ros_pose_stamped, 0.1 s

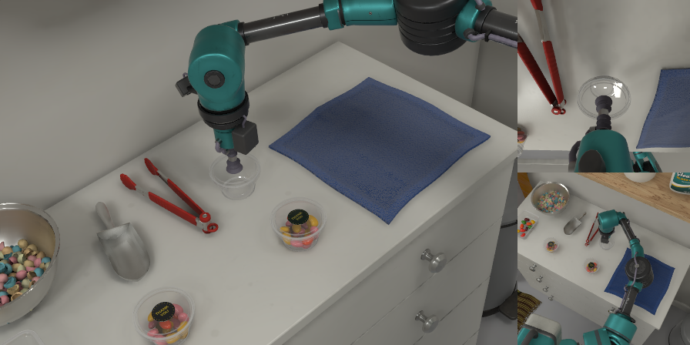R 578 -337 823, 0 0 -100, -50 -87 0, 0. Camera 406 375 1484, 14 -72 -68, -99 -9 -10
pose: {position: {x: 0.5782, y: -0.3373, z: 0.8226}, orientation: {x: -0.966, y: 0.258, z: -0.002, w: 0.001}}
gripper: {position: 0.0000}

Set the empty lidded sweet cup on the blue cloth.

pose: {position: {x: 0.5782, y: -0.3373, z: 0.8245}, orientation: {x: -0.966, y: 0.258, z: -0.001, w: 0.001}}
